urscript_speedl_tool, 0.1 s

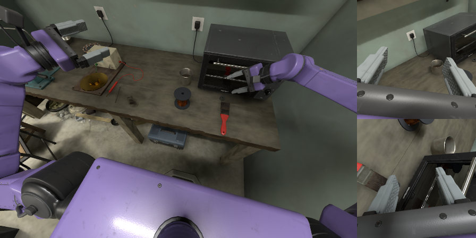R 257 402 427, -55 72 42, -43 -68 59, 64. L -263 193 400, 65 7 75, 66 43 -61, 94. Camera 1338, 0 86 51, 100 0 0

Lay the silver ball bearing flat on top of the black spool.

speedl(in_tool([-0.038, -0.036, 0.061, 0.30, -0.25, -0.58]), a=5) # right
rq_move(81) # right
speedl(in_tool([0.000, 0.000, 0.000, 0.00, 0.00, 0.00]), a=5) # left
rq_move(0) # left
